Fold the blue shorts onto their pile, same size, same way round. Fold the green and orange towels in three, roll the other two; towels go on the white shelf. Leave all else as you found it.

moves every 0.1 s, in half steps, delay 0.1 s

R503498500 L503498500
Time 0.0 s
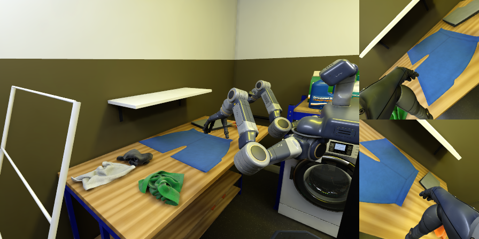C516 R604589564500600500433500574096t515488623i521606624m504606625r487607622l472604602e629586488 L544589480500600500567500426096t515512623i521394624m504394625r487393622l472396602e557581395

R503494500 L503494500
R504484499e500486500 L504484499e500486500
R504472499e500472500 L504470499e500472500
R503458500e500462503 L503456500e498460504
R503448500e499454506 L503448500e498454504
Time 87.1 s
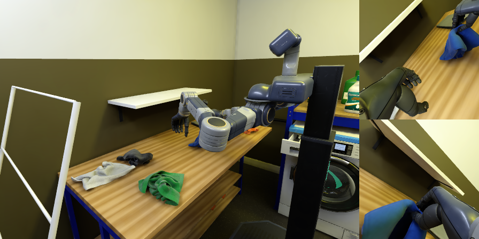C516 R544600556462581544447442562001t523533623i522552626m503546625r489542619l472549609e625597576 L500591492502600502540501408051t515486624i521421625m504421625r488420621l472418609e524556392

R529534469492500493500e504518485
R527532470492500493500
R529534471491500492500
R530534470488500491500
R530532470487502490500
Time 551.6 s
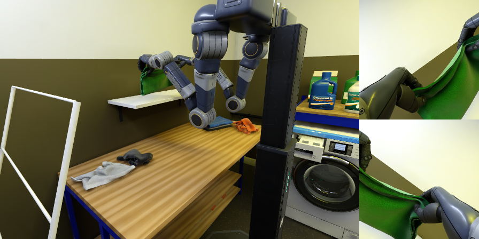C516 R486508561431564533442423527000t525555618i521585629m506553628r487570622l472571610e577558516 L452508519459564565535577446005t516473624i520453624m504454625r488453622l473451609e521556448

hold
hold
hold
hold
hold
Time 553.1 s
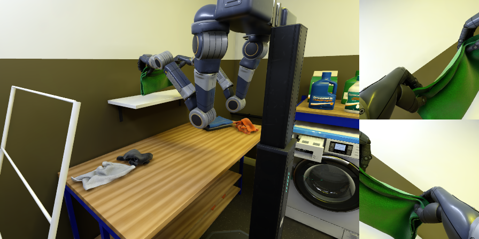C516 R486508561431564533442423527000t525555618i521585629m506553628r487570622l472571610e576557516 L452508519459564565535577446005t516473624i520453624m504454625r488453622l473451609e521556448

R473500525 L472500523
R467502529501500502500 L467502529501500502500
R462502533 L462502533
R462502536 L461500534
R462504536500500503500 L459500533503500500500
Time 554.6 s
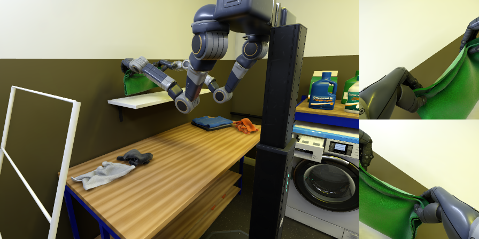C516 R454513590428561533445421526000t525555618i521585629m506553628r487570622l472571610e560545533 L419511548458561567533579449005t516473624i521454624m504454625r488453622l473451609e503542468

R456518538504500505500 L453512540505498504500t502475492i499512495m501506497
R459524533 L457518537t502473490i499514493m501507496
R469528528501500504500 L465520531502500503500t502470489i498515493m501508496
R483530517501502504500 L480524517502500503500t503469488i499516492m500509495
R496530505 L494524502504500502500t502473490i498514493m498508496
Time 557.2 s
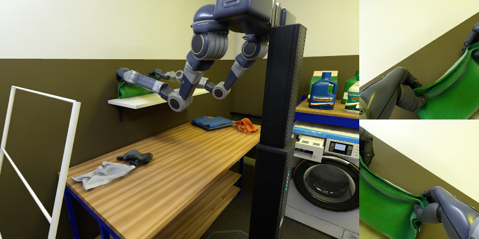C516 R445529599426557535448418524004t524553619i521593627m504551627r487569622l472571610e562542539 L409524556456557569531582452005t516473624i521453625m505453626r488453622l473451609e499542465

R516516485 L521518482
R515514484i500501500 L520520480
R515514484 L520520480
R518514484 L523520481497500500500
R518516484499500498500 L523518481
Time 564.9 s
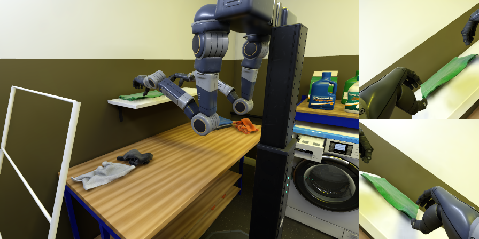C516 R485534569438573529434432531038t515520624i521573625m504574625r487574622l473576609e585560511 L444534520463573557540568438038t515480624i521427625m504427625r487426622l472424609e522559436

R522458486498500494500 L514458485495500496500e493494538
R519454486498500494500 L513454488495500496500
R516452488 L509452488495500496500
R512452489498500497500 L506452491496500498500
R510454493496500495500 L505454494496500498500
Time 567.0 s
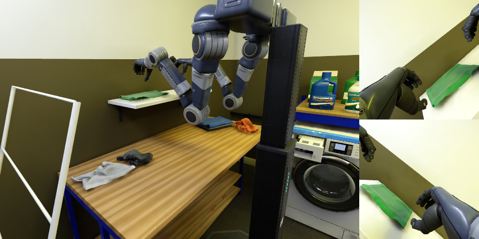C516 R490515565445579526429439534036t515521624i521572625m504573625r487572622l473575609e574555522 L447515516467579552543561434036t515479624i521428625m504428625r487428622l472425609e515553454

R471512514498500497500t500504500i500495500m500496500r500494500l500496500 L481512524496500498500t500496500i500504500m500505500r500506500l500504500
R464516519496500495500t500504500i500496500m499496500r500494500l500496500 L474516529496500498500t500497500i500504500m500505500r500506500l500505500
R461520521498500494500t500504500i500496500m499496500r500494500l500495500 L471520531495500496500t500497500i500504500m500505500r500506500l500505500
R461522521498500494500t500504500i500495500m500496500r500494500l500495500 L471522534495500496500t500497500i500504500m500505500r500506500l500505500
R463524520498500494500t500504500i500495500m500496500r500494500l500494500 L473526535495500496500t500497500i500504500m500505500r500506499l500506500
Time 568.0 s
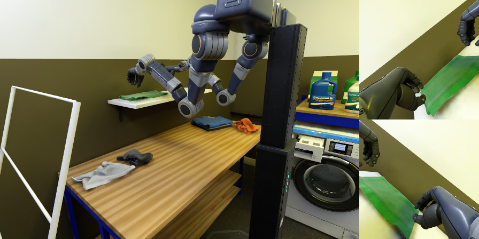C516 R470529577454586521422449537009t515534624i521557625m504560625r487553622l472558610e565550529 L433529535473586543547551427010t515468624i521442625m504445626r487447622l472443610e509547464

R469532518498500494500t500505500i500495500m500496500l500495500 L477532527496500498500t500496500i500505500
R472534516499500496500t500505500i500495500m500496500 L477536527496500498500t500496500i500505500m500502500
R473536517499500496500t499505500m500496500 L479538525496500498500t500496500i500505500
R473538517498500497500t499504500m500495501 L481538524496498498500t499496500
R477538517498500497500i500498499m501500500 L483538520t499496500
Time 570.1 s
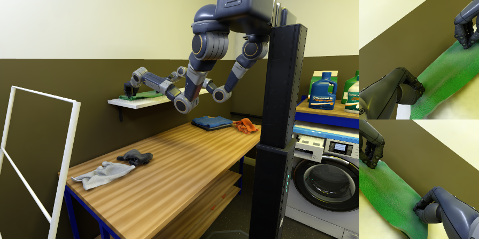C516 R458547586460590519419456538000t513547623i522550626m504552624r487547621l473549610e560546532 L423547547476590537549544425000t514453622i522450626m504453624r487453622l473451610e505543466

R495500504 L495502504
R494500505 L494502505
R492500506 L492502506
R490500507 L490502507
R490500507 L489502508
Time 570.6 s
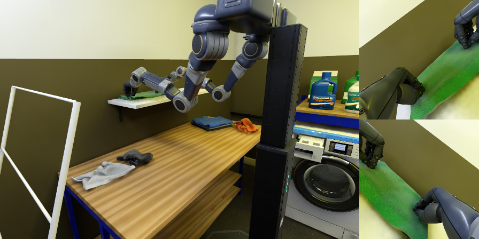C516 R456547588460590519419456538000t513547623i522550626m504552624r487547621l473549610e559544533 L421547548476590537549544425000t514453622i522450626m504453624r487453622l473451610e503542468

R489498508 L487502510
R487500510 L487502512
R486498511 L487502512
R484500512 L484502512
R489500508 L487502510
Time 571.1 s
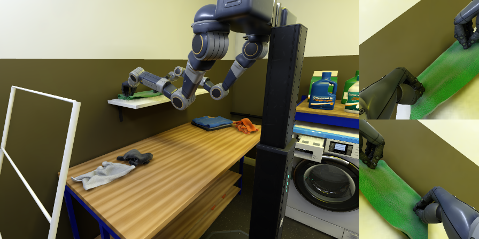C516 R452547591460590519419456538000t513547623i522550626m504552624r487547621l473549610e556541536 L418547551476590537549544424000t514453622i522450626m504453624r487453621l473451610e500538470

R495498504
hold
hold
L502502499
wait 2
R500502500
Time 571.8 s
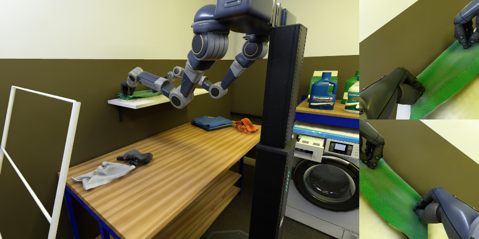C516 R451547592460590519419456538000t513547623i522550626m504552624r487547621l473549610e555540536 L416547553476590537549544425000t514453622i522450626m504453624r487453621l473451610e499538470

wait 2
R500500497
hold
L502500499
R505492496 L504494495
R508482494 L507484492
R512472493500500503500 L509474488501500502500
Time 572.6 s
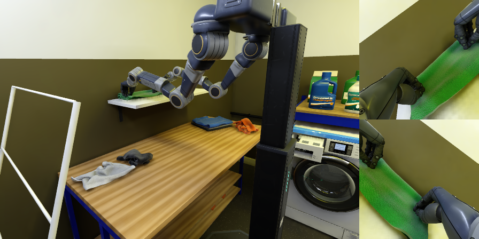C516 R451546592460590519419456538000t513548622i522550626m504552624r487547621l473549610e555541536 L416546552476590537549544424000t514453622i522450626m504453624r487453622l473451610e499538470

R517464490 L511464484504500502500
R519460489502502503500 L513460483e505496506
R517460490 L514460485503500500500e504494509
R514468492501500502500i497484492r500504500l500503500 L510468487502500503500
R509476496l500504500 L506478491t504479489i497516493m501505497r500496500l500496500
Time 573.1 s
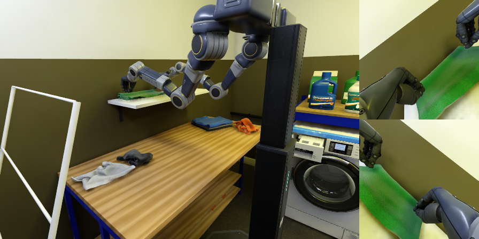C516 R455537590458589520420454538000t513548622i522550626m504552624r487547621l473549610e556541536 L419537549475588539548547426000t514453622i522450626m504453624r487453622l473451610e501538471

R505488496 L504488495
hold
Rt503515492i497492496m500495498 Lt502490496i496507497m499502499
Rt501506497i498496499m499497499 Lt500496498i497504498m499500500
Rt500498500i498500500m499500500 Lt500503500i498501499m499498500
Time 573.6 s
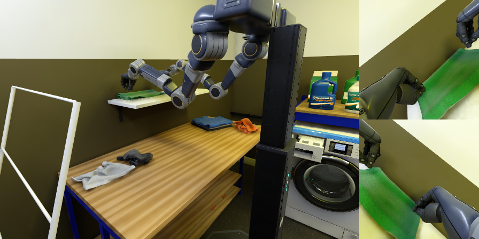C516 R456535589458588520420453538000t514550621i524548625m504553625r487550621l473553610e556541536 L419535548474588539548547426000t514453622i523449626m504452624r487449622l473447610e501538471

Rt500496500i498501500 Lt500503500i499502499m500498501
R503498498t501497500i499501500 L502498496
Rm500500501 Lt500502500i500502500
Rt501500500i501502501
hold
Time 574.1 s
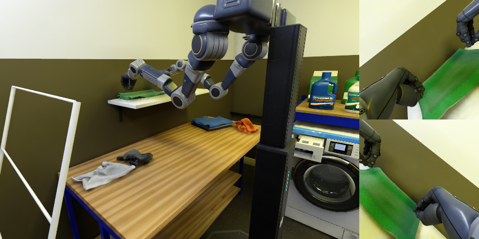C516 R456535589458588520420453538000t512545622i522547625m503554626r487550621l473553610e556541536 L420535548474588539548547426000t514457622i522448626m504450625r487449622l473447610e501538471

R502498496
Rm500499499
R508494494501500502500t501498501i501503501m500501500r500503501l499502500 L507494492t500502501i500499500m500498500r500498500l499498500
R518486487t501487502i502513503m499510501r500510501l498510501 L515486484t500511502i500490502m499490501r500490501l499493500
R531478477500500503500t501476501i501522502m500514500r500521501l499520500 L526478471503500500500t500521501i502480501m499479500r500479501l499482501
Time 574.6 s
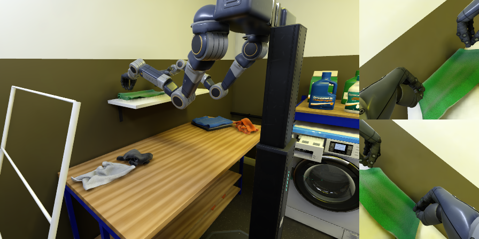C516 R457534589457588520420453538000t512544622i523551626m503555626r487552622l472554610e557542535 L420534547474588539548547426000t514459623i523448626m504448626r487448622l472446610e502539470

R543470471501500504500t501476500i500519500m501514499r501517500l501517500 L536470461504500502500t500522501i500480501m500477501r500484500l500479500
R551466465t501484500i499516498m501513499l501511499 L541466455504500502500i499484498m501485499r500491499
R556466461502500503500t501493500i498509498r500507499l501508499 L546466451t501506500i498492498m501494499r500493499l501492499
R557470460i498504499 L548470447503500500500
R557476460502500503500 L547474446504500502500i499500500
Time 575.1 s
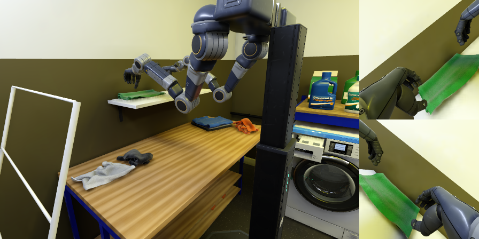C516 R469526580454586522422449537043t514518623i523576626m503575625r488574622l472576609e563548531 L431526536473587542547550427043t514482624i522425625m504424625r487427621l472423610e507545465

R559482459t501500501 L548480447502502503500
R559486459501498504500t501501501i499499500m501500500 L548488447502502503500e525522474
R559492459 L548494444503500500500
R562498459501500502500 L550498446503500500500
R562500459 L548500444
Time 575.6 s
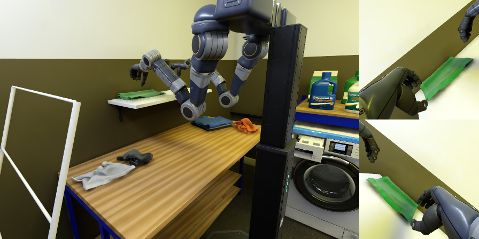C516 R485522569451584523424446536042t515518624i521575626m504576625r487576621l473578609e573554523 L444522521471584545546554429043t515482624i521425626m504424625r487424621l472422609e514552456

R562500459501500502500 L548500444
R562502459 L548502444500500500500
R562504459 L550504443501500502500
R560506460500500500500 L548506444
R559506462501500502500 L545506447503500500500
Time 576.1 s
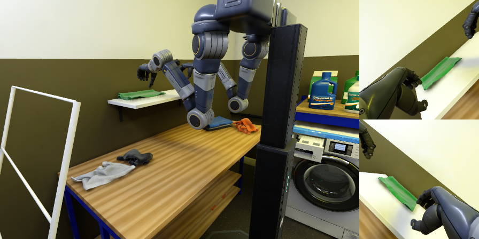C516 R502523558450583524425445536042t515518624i521575626m504576625r487576621l473578609e584559512 L457523506470583546545555430043t515482624i521425626m504424625r487424621l472422609e521559440

R549508466 L538506454
R538506474 L529506466
R524504485 L517506480
L507504492
L502500499
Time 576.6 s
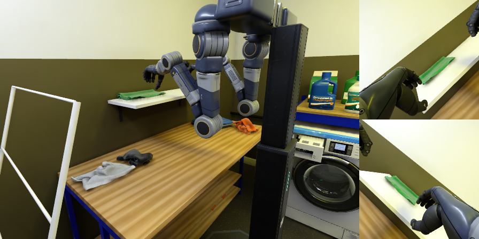C516 R513525551450583524425444535042t515518624i521575626m504576625r487576621l473578609e591561504 L465525497470583547545556431043t515482624i521425626m504424625r487424621l472422609e525561428

hold
hold
R491498504t500505500i500494500m500495500r500495500l500495500 L494498509t500495501i500506500m500505500r500505500l500504500
R476498511 L484500522
R458500521499500498500t500505500i500493500m500495500r500495500l500495500 L473500537497500500500t500495500i500506500m500505500r500505500l500504500
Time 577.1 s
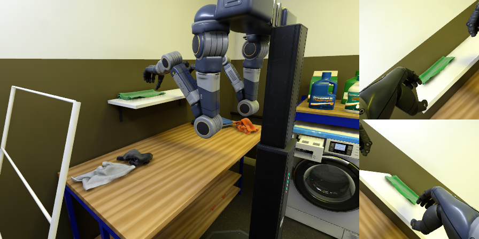C516 R511525552450583524425444535036t515521624i521572626m504573625r487573621l473575609e589561507 L463525498470583547545556430037t515480624i521428626m504427625r487427621l472425609e524560432

R445500530498500497500t500504500i500493500m500495500r500495500l500495500 L463500547496500498500t500495500i500506500m500505500r500505500l500504500
R440500537498500497500t500504500i500493500m500495500r500495500l500495500 L456498555496500498500t500495500i500506500m500505500r500505500l500505500e479482573
R439498535498500497500t500504500i500493500m500495500r500495500l500495500 L454498556496500498500t500495500i500507500m500505500r500505500l500505500e480478570
R441496534t500505500i500493500m500495500r500495500l500495500 L459498555t500495500i500507500m500505500r500505500l500505500e478476561
R441496534500500497500t500505500i500493500m500495500r500495500l500495500 L458498554499500498500t500495500i500507500m500505500r500505500l500506500
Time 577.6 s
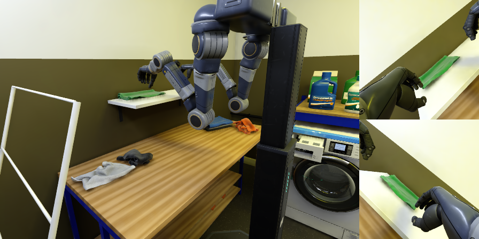C516 R495525562453585522423448537021t515527624i521561626m504565625r487565621l472567609e577557519 L452525513472585544546552428021t515472625i521438626m504435625r487435621l472432609e518555450

R441498534499500496500t500505500i500493499m500495500r500495500l500495500 L455498551497500500500t500495500i500507500m500505500r500505500l501506500
R440498537t500505500i500493499m500495500r500495500l500495500 L454498552496500498500t500495500i500507500m500505500r500505500l501506500
R439502538499500498500t500505500m500495500r500495500l500495500 L452502553t500495500i500506499m500505500r500505500l500506500
R440508540498500497500t500505500m500495500r500495500l500495500 L452508553499500498500t500495500m500505500r500505500l500506500
R441514538t500505500m500495500r500495500l500495500 L452516553497500500500t500494500m500505500r500505500l500506500
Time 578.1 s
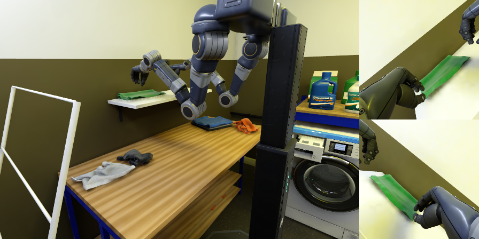C516 R477526573456587521421451537004t515535625i521551625m504557626r487557622l472559609e566550529 L439526528474587541547549427004t515465625i521449626m504443625r487443622l472441610e510547463

R441520538500500497500t500505500m500495500r500495500l500495500 L452520553497498500500t500494500m500505500r500505500l500505500
R443528537500500497500t500505500m500496500 L454526549499498498500t500497499m500501499
R447532536499500498500t500504498i500498499m500499499r500498500 L456532545499500498500t501490497i499505499m500503499
R452536533499500498500t501514495i499492498m500496498 L459536543499500498500t502481492i499511496m501505498e483478520
R457538529499500498500t502516494i499491497m500496498 L464540539499500498500t502479491i499513495m501506498
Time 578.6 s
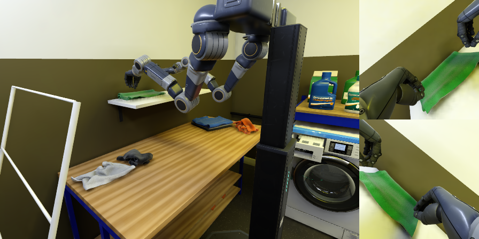C516 R461533584459589519419454538000t515541624i521551625m504551625r487551622l472553609e559544534 L425533543476589538548546425000t515458624i521449626m504449625r487449622l472447610e504541469

R465544526t501506498i500496498m500499499 L471546531t502489496i499508497m500502499
R471546521502500499500t501503499i500498499m499500500 L476548525498500501500t501499500i499503499m500499500
R481542514m500500501 L483540517i499502499
R488532507500502500500t501504499m500499501 L488530511500498500500
R495516504m500499500 L495518504
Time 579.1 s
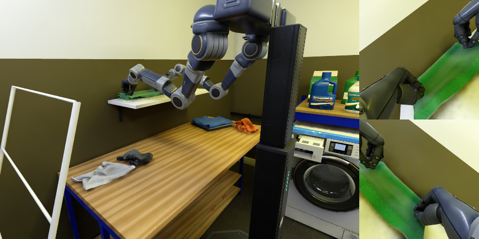C516 R453545591460590519419456538000t514540624i521549625m504550625r487551622l472553609e556542535 L418545551476590537548544424000t515458624i522448626m504449625r487449622l472447610e501539470

R500502500500500500500t502509497i500496499m500498499r500496500l500495500 Lt502487495i499510497m500503499r500504500l500504500
Rt503521491i499490495m501495497 Lt503476488i498516493m500506497
Rt505531485i498483492m501493496 Lt504472485i497519491m500507496
Rl501499500
Lt505476488
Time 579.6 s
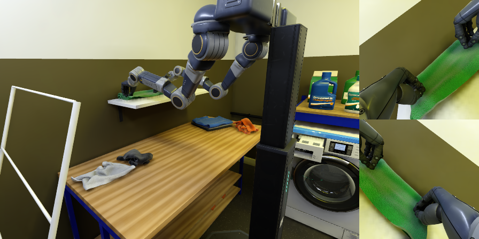C516 R452547591460590519419456538000t514546623i521550626m504549625r487547622l472549609e556541535 L418547551476590537549544425000t514452622i523451625m504450624r487452622l472451610e501539470

Lt505477488
R500498497 Lm501507497
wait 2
R502500499 L500500497i497517492
R503502498 L500502497
L502504496
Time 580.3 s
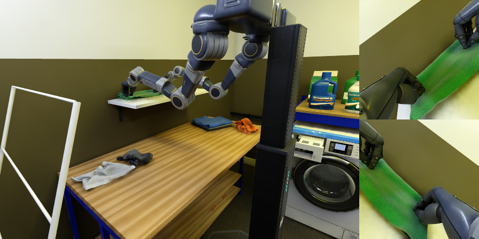C516 R452547591460590519419456538000t513546622i521550625m504550625r487547622l473549609e556541535 L417547551476590537549544425000t513451622i522450625m503449625r487453622l472451610e501539470

R503502498
R504502495 L505500496
R505500494 L506500495
R508500491 L508500491
R510500490 L510500490
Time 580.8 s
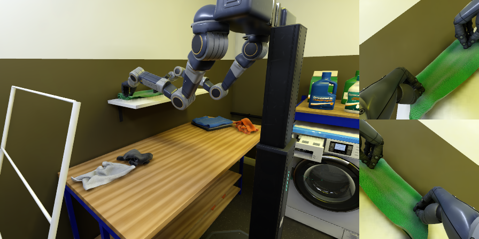C516 R453547590460590519419456538000t513547622i521550626m504550625r487547622l473549609e557542534 L418547551476590537549544425000t513451622i521450626m503449625r487453622l472451610e502540469

R512498489 L512500489
R513498488 L513500488
R513500488 L514500489
R512500489 L513500490
R511500492 L510500490
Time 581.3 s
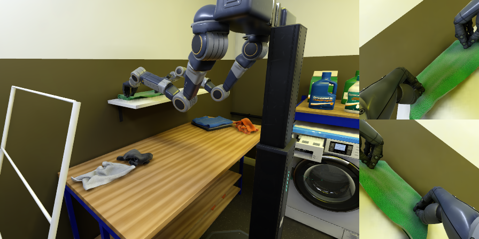C516 R456547588460590519419456538000t513547622i521550626m504550625r487547622l473549609e559545533 L421547548476590537549544425000t513451622i521450626m503449625r487452622l472451610e504542467

R510498493 L508498491
R507490492 L507492492
R505482494 L505482494
R504472495m501492496 L505472496
R506464495 L506462495
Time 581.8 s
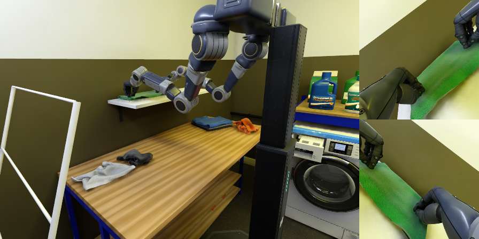C516 R457545586460590519419456538000t513547622i521550626m504550625r487547622l473549609e559545533 L423545547476590537549544425000t513451622i521450625m503449625r487453622l472451610e504542467

R511460492501500502500 L510460490501500502500
R515460486502500503500 L515462486504500502500
R523460481501500504500t504517493i498488495m499494497r500504500l500504500 L523462481t506480490i498515493m501507497r500496500l500498500
R528460474501500504500 L529460476504502502500i498514493l500496500
R535458469504500505500t504515493i499489495m500495497r500503500 L535456469504502502500t505481491r500497500e516506498
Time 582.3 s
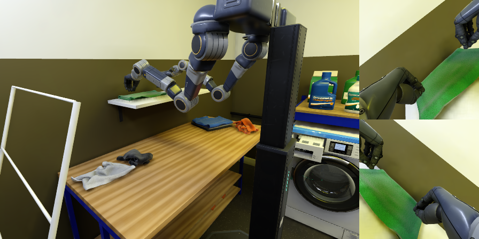C516 R461534583458589519420454538000t513546623i521551626m504550625r487549621l473551609e560545532 L426535543475589539548546426000t513451622i523452625m503449625r487451621l472450609e506543467

R539456466502500503500t503508497i500493497m501497498 L538456464504500502500t503488495i496506497m501505498
R544454462501500504500t502504498i500495498m500499499 L543454461502500503500t501497498i496500500m501503498
R544456462501500504500t501500499i500497499m500499499 L544454462502500503500t500506501i498498501m501501499
R528472474t501499500i500498500m499500500 L529472476t500508502i500499501m500501500
R510490490 L510492490t500507502m500501500
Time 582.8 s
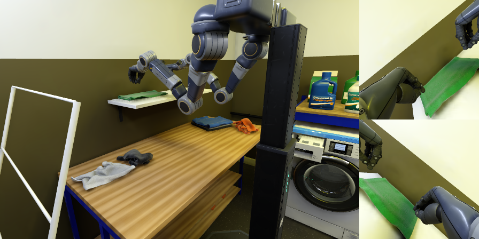C516 R472522574454586521422449537000t514545623i522552626m504550625r487551622l473553609e563548530 L437522534472586542547550427000t514449620i522453624m504449625r487449621l472447610e510545466

Lt499506501i501498501
Rt501501499 Lt499506501
Rm501499499 Li501497501m500499500
Lt498506501i501497501
Rm501499500 Li502497501m500499501
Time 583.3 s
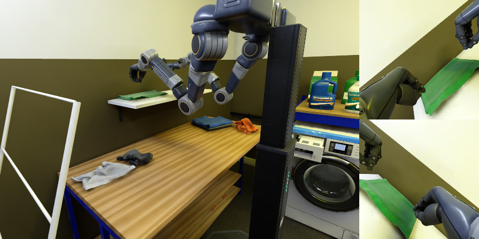C516 R472522574455587521422450537000t514543623i522550626m503550625r487551622l473553609e563548530 L437523534473587542547550427000t514450619i523453625m503450625r487449621l472447610e510545466

R505498496 Lt498506501i502496501
Lt497506501
Lt497506501i502495502
R500498497m500499499
Lt496506501i503494502
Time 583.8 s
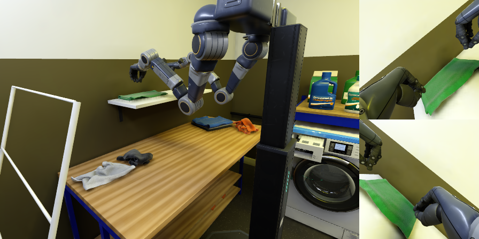C516 R472522574455587521422450537000t514543623i522550626m504550626r487551622l473553609e563548530 L437523534473587542547550427000t514451619i524454624m503451625r487449621l472447610e510545466

R510498493t500499500i501503501m500502500r500502500l499502500 L508498491t496509501i503492502m499496501r500498500l500498500
R525498487500502500500t500489501i501512502m500510501r500510501l499509501 L519498481t495519503i504484504m498489502r500490501l499491501
R539500479500504500500t500478501i501522501m499523502r500521501l499520501 L532500469500502500500t495527502i501477503m499477502r500482501l500482501
R554500472500504497500t500477501i500524501m500516500r501516500 L543500458499502498500t499524502i500478502r500480500l501480500
R563504468500506497500i499512498m500514499r501509499l501514499 L550502453499502498500t502514501i499484500m501485499
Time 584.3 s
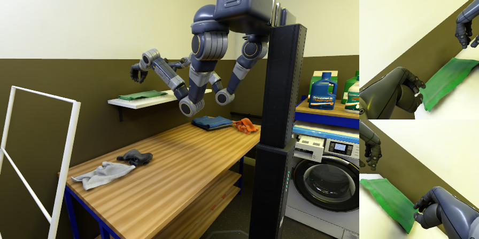C516 R478523570455587522422450539024t514527624i523565628m503566627r487566623l471567611e567551527 L442523529473587542546550427025t509474621i527434629m502434627r487435622l471434611e512548462

R568506467499508498500t501494500i499507498r500507499l501508499 L553506451499502498500t503506501i499493498m502493499r500493499l501492499
R569510469498508497500 L554510452496502498500i499494498
R567512473498506497500i499502499 L553510458496504498500t502500501i498497497
R565512477498506497500 L551512462496504498500i497498498r500499500e525518467
R563514481498508494500t501501501i499499500 L548514464496504498500t501499501m500501500
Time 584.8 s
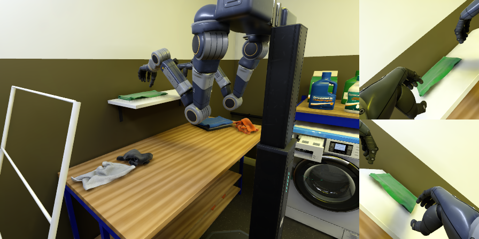C516 R497525562458588524424452544043t514517624i521576626m504575625r488576621l472578610e577557518 L456525517475588541545548425045t513484623i524424627m504424626r487425621l473422610e519555451

R563520484496510491500t501501500i500499500 L548518467495504496500t501499501
R559526486493512490500 L547522470494504495500t501499501i499500500
R558532487492514489500 L548526474491506494500
R556540488492514489500 L549532479491506494500
R557546493492512489500 L549538482491506494500t501499500i499501499
